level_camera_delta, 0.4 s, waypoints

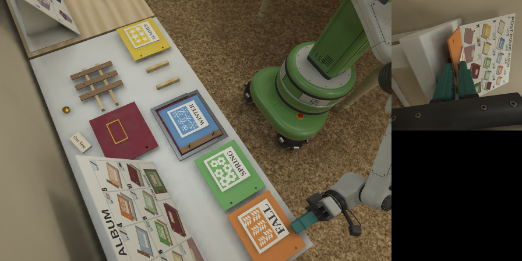R 331 751 59, -86 13 -49, -11 -99 -7, 12. Base. Camera 773, 6 90 43, 100 -6 0

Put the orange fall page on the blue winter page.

R494500496496499508500 B500500500
